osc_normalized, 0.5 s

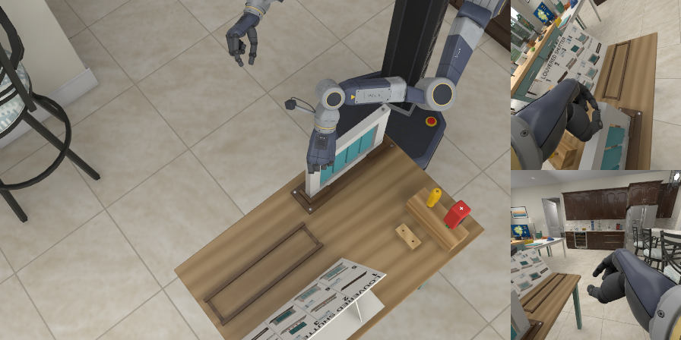R 501 -323 362, 63 46 -63, 78 -45 44, 9, tips 15 30 124, 15 64 125, 6 43 75, -10 40 66, -22 39 60. L 650 -13 247, 0 -2 -100, -95 -32 1, 0, tips 17 -35 106, 19 -54 108, 7 -44 66, -10 -42 59, -22 -40 54. Base. Camera 1286 308 1779, -32 -27 -91, -51 86 -8

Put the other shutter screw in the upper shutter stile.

[0.000, 0.000, 0.000, 0.000, 0.000, 0.000, 0.81, 0.000, 0.000, 0.000, 0.000, 0.000, 0.000, 0.000, 0.000, 0.000, 0.000, 0.000, 0.000, 0.000, 0.000, 0.000, 0.000, 0.004, 0.000, 0.000, 0.000, 0.000, 0.87, 0.002, 0.055, 0.014, -0.012, -0.067, 0.013, 0.000, 0.000, 0.006, 0.001, 0.001, 0.007, -0.001, 0.000, 0.007, 0.000, 0.000, 0.000]
